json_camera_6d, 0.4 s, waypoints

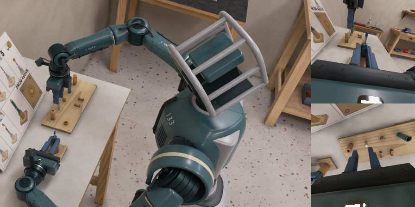R -373 -22 1510, -18 71 68, 23 -65 73, 28. L -355 133 1379, 24 -64 73, 95 29 -5, 14. Base. Camera 2048, 18 -71 -68
{"right": {"position": [-0.373, -0.022, 1.510], "rotation": [-0.958, -0.282, 0.046, 0.225, -0.645, 0.730], "gripper": 0.028}, "left": {"position": [-0.355, 0.133, 1.379], "rotation": [0.181, -0.710, -0.681, 0.955, 0.293, -0.052], "gripper": 0.014}, "base": [0.000, 0.000, 0.000]}

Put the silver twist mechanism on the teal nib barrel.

{"right": {"position": [-0.377, -0.015, 1.534], "rotation": [-0.957, -0.287, 0.043, 0.227, -0.648, 0.727], "gripper": 0.028}, "left": {"position": [-0.355, 0.133, 1.379], "rotation": [0.181, -0.710, -0.681, 0.953, 0.299, -0.058], "gripper": 0.000}, "base": [0.000, 0.000, 0.000]}
